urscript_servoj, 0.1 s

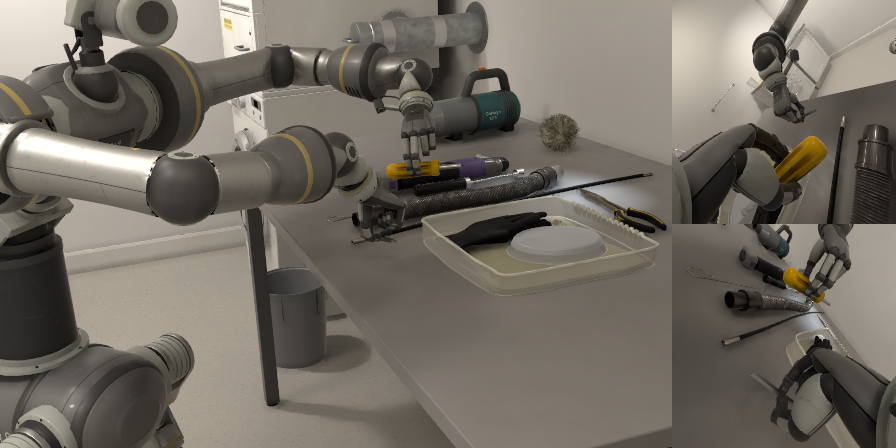R joints 126 2 -94 85 -110 50 -161, 671 222 35, 4 0 -100, 35 94 2, 0, tips 14 31 90, 16 44 92, 5 38 53, -8 36 47, -18 35 43. L joints -23 96 62 90 138 -66 -83, 662 410 113, 18 -14 -97, -28 94 -19, 24, tips 12 -21 104, 19 -57 105, 6 -58 105, -9 -36 47, -18 -35 43. Torso joints 73. Camera 1237 -982 517, -45 83 -32, 89 46 -6
servoj([2.1963, 0.0279, -1.6355, 1.4817, -1.9219, 0.8660, -2.8070]) # right
rq_move(255) # right
set_thumb([0.014, 0.031, 0.090]) # right
set_index([0.016, 0.044, 0.092]) # right
set_middle([0.005, 0.038, 0.053]) # right
set_ring([-0.008, 0.036, 0.047]) # right
set_little([-0.018, 0.035, 0.043]) # right
servoj([-0.4055, 1.6669, 1.0800, 1.5640, 2.4055, -1.1471, -1.4429]) # left
rq_move(178) # left
set_thumb([0.012, -0.021, 0.104]) # left
set_index([0.019, -0.057, 0.105]) # left
set_middle([0.006, -0.058, 0.105]) # left
set_ring([-0.009, -0.036, 0.047]) # left
set_little([-0.018, -0.035, 0.043]) # left
set_torso([0.073])

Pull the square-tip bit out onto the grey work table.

servoj([2.1575, 0.0232, -1.6612, 1.4627, -1.9580, 0.8333, -2.8067]) # right
set_thumb([0.016, 0.043, 0.084]) # right
set_index([0.018, 0.033, 0.084]) # right
set_middle([0.005, 0.037, 0.053]) # right
servoj([-0.4186, 1.7298, 1.0613, 1.4444, 2.4345, -1.0678, -1.3756]) # left
rq_move(226) # left
set_thumb([0.015, -0.042, 0.098]) # left
set_index([0.019, -0.046, 0.102]) # left
set_middle([0.006, -0.048, 0.102]) # left
